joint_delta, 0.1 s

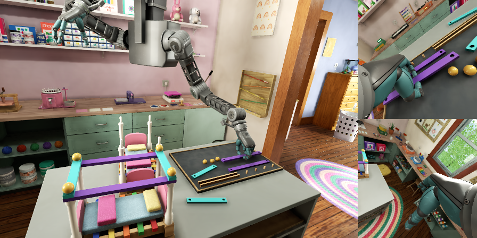R joints 112 15 -91 92 -104 85 -102, 544 49 517, 0 0 -100, 100 0 0, 96, tips 15 -12 123, 21 106 124, 4 106 125, -13 107 122. L joints -29 10 62 90 33 -46 -4, 124 729 25, 1 2 -100, -53 -85 -3, 7, tips 18 -31 106, 18 -62 108, 6 -44 65, -10 -41 57. Torso joints 604. Base. Camera 1006 909 507, -79 -51 -34, -56 82 6

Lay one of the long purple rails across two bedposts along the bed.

L477503489560526463488493t500496498i501505498m500500498r500500500 B500500500
